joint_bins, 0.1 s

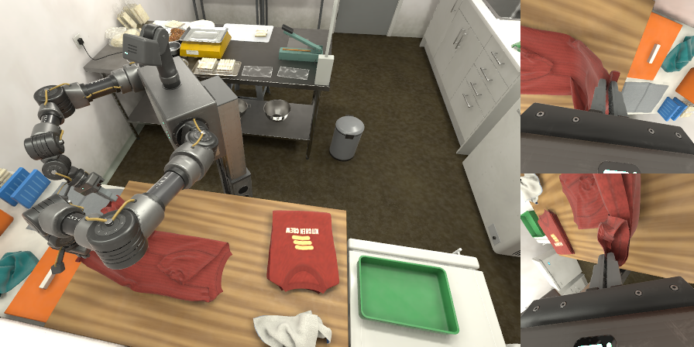R joints 94 0 -91 84 -66 32 -47, 418 108 288, -44 38 -82, 62 -53 -58, 2. L joints 110 44 -110 107 -67 7 23, 554 281 289, 19 -16 -97, 74 -63 25, 7. Torso joints 900. Base. Camera 190 880 1143, -29 -53 -79, -86 51 -3

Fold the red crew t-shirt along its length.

126 126 130 132 129 124 134 10 129 137 129 136 129 125 127 14 128 128 128 128
